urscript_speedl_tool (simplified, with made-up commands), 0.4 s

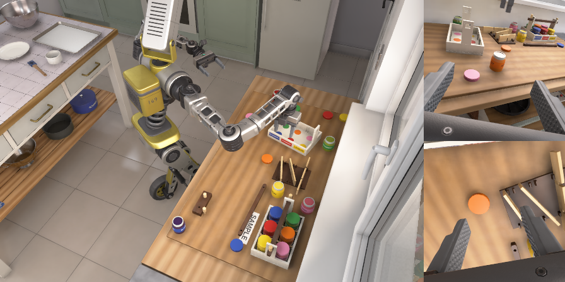R 263 1134 1081, 0 100 0, 85 0 -53, 60. L -30 1125 1522, 59 17 -79, -80 0 -60, 90. Base. Camera 1328, -3 74 67, 100 4 0

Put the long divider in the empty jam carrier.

right: speedl(in_tool([-0.138, 0.213, 0.085, 0.00, 0.01, -0.14]), a=5)
right: rq_move(117)
left: speedl(in_tool([0.000, 0.000, 0.000, 0.00, 0.00, 0.00]), a=5)
left: rq_move(46)
set_base([0.000, 0.000, 0.000])
